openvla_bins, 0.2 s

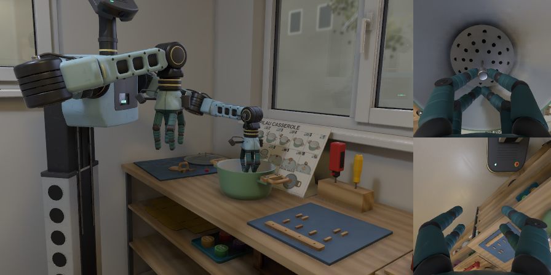R -97 11 888, -2 99 16, 17 -16 97, 65, tips 19 -41 131, 19 40 131, -19 40 131, -19 -40 131. L 173 128 1359, -2 99 16, -21 -16 96, 12, tips 19 14 130, 19 -13 130, -19 -7 130, -19 4 130. Base. Camera 446, 1 -99 -16

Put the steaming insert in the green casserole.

128 128 128 128 128 128 148 128 128 128 128 128 128 128 128 128 128 128 128 128 128 128 128 128 128 0 128 128 128 128 128 128 128 128 128 128 128 128 128 128 128
